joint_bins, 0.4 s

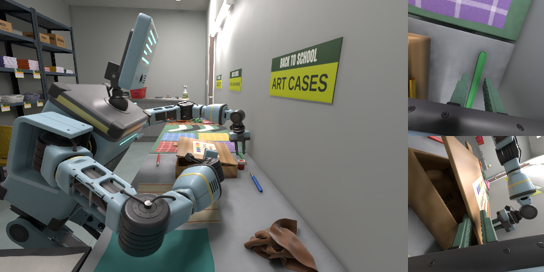R joints 105 32 -80 101 -36 32 -150, 485 72 89, -13 98 -14, 19 16 97, 17. L joints 135 41 -104 64 97 -80 -62, 675 370 27, 13 2 -99, 99 10 13, 27. Torso joints 274. Base. Camera 502 -790 398, -3 97 -23, 100 3 2

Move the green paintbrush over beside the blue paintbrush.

128 128 128 128 128 128 128 38 126 128 128 128 127 130 128 63 128 128 128 128
